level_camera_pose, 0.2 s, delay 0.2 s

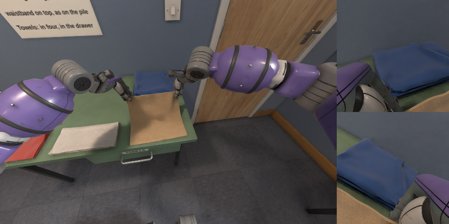R 36 344 420, -14 99 -2, -16 -1 99, 0, tips 15 38 126, 19 51 126, 4 49 126, -12 47 122. L -176 336 387, 40 91 7, 16 0 -99, 0, tips 15 -37 126, 21 -52 126, 5 -51 127, -13 -47 122. Base. Head -9 49. Camera 1245, 0 75 66, 100 0 0
R509586355486599498484499599000t500500500i500500500m500500500r500500500 L456584347540591507516500401000t500500500i500500500m500500500r500500500 B500500500 E500500

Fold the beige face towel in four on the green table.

R510589349484598511485486598000t502523491i500488495m500494497 L457587340536591519515514402000t502477491i499511496m500509495r500499500
